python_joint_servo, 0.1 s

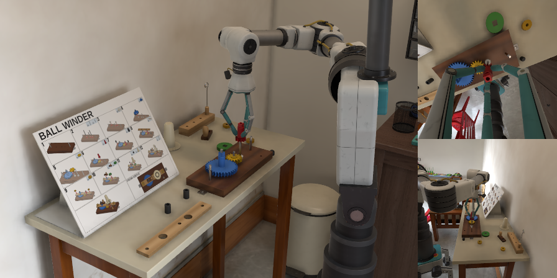R joints 81 77 -71 124 -90 97 31, 378 -294 118, 0 0 -100, -96 -28 0, 16, tips 0 -12 199, 12 8 199, -14 8 199. Torso joints 300. Base. Camera 63 1324 869, 23 -88 -43, -97 -25 1
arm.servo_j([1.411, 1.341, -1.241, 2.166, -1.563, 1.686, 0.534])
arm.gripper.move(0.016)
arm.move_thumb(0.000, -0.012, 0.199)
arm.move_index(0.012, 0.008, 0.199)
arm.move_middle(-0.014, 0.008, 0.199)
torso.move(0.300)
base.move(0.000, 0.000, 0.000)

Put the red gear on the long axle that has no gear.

arm.servo_j([1.362, 1.343, -1.266, 2.167, -1.611, 1.631, 0.504])
arm.gripper.move(0.001)
arm.move_thumb(-0.001, -0.004, 0.196)
arm.move_index(0.002, 0.002, 0.195)
arm.move_middle(-0.001, 0.002, 0.195)
